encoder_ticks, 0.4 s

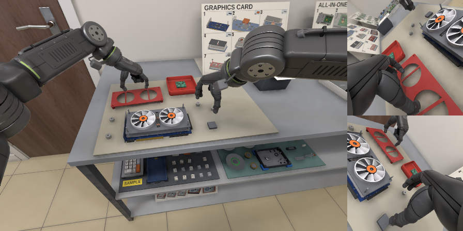R joints 133 56 -118 127 85 -59 52, 463 -157 99, 0 0 -100, 94 35 0, 65, tips 13 0 105, 20 76 106, 5 79 105, -9 34 55, -18 33 50. L joints 97 20 -91 51 125 -74 -57, 625 63 59, -1 0 -100, -7 100 0, 44, tips 12 0 102, 13 -77 102, 5 -37 62, -9 -34 56, -18 -32 50. Torso joints 533. Base. Camera 135 -12 386, 70 -10 -71, -14 -99 0
3558,2690,710,3490,3011,1381,2645,65,13,0,105,20,76,106,5,79,105,-9,34,55,-18,33,50,3154,2275,1008,2633,3472,1207,1397,44,12,0,102,13,-77,102,5,-37,62,-9,-34,56,-18,-32,50,533,0,0,2048

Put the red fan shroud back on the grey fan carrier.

3558,2690,710,3491,3011,1381,2645,35,13,14,104,20,67,106,5,65,105,-9,33,56,-18,33,50,3140,2279,1008,2640,3465,1220,1394,28,13,-13,92,13,-68,93,5,-37,62,-9,-34,56,-18,-32,50,533,0,0,2048
